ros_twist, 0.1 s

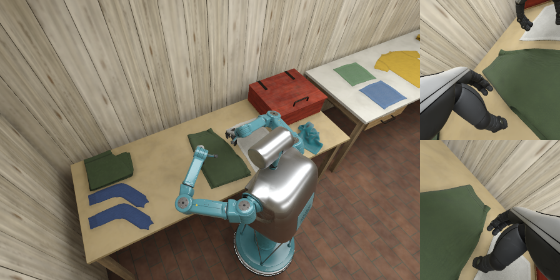R 475 -174 952, 0 0 -100, 95 -33 0, 62, tips 15 8 124, 21 85 125, 4 86 125. L 535 58 963, 0 0 -100, -79 62 0, 63, tips 15 -8 125, 21 -85 126, 4 -86 125. Base. Camera -126 695 2299, 42 -46 -78, -77 -64 -4

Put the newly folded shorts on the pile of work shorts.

right_twist: {linear: {x: 0.014, y: 0.002, z: -0.041}, angular: {x: 0.00, y: 0.00, z: -0.09}}
right_gripper: {position: 0.062}
right_thumb: {thumb_x: 0.000, thumb_y: 0.000, thumb_z: 0.000}
right_index: {index_x: 0.000, index_y: 0.000, index_z: 0.000}
right_middle: {middle_x: 0.000, middle_y: 0.000, middle_z: 0.000}
left_twist: {linear: {x: 0.036, y: -0.020, z: -0.042}, angular: {x: 0.00, y: 0.00, z: 0.00}}
left_gripper: {position: 0.063}
left_thumb: {thumb_x: 0.000, thumb_y: 0.000, thumb_z: 0.000}
left_index: {index_x: 0.000, index_y: 0.000, index_z: 0.000}
left_middle: {middle_x: 0.000, middle_y: 0.000, middle_z: 0.000}
cmd_vel: {linear: {x: 0.000, y: 0.000}, angular: {z: 0.00}}
